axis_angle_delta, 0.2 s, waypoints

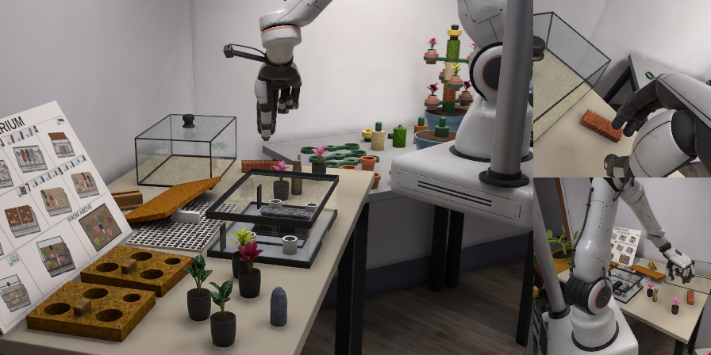R 568 186 131, 4 3 -100, 73 -69 1, 40, tips 21 36 176, 34 97 179, 9 98 178, -14 57 93, -31 56 84. Base. Camera -673 1294 526, 71 -64 -30, -67 -75 0

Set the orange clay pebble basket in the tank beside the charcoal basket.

position: 3.7 -2.7 -1.6; rotation: 0.47 -0.17 0.87 1.6; gripper: 4.1; thumb: 0.0 0.0 0.0; index: 0.0 0.0 0.0; middle: 0.0 0.0 0.0; ring: 0.0 0.0 0.0; little: 0.0 0.0 -0.1
base: 0.0 0.0 0.0
